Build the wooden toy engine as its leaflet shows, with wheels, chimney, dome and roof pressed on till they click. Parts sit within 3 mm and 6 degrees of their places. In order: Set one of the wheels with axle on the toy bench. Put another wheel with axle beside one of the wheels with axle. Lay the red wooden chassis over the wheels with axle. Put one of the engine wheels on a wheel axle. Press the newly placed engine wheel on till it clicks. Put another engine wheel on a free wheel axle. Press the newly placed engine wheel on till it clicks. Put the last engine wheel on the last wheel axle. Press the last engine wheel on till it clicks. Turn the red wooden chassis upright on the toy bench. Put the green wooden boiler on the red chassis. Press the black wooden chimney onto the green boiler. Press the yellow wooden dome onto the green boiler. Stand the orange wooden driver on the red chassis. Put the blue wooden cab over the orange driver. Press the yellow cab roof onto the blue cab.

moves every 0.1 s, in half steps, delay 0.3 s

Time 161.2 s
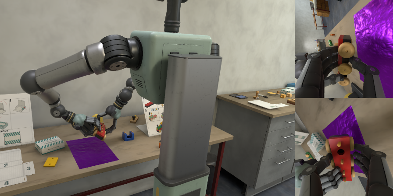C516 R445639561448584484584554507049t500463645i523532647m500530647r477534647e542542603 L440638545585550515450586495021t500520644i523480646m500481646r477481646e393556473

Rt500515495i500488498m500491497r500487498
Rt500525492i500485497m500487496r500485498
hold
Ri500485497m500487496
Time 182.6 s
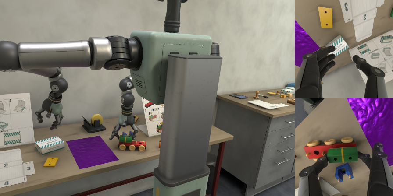C516 R480649555499600503400499501065t500455645i523583644m500538646r477579644e530545596 L384619518464591523407467487045t500532644i523469646m500470646r477470646e392527434

R504502500
R504502500
R502502500
R502502498
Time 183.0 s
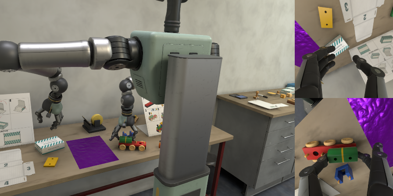C516 R480650555499600502400499500065t500455645i523583644m500538646r477579644e530546595 L384619518464591523407467487045t500532644i523469646m500470646r477470646e392527434

R502498500
hold
hold
hold
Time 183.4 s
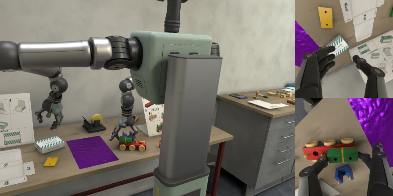C516 R480651555499600503400499500065t500455645i523583644m500538646r477579644e530546595 L384618518464591523407467487045t500532644i523469646m500470646r477470646e392527434

hold
hold
R504500498t500520498i500505497m500470493r500499501
Rt500508499i500502499m500487498r500499500
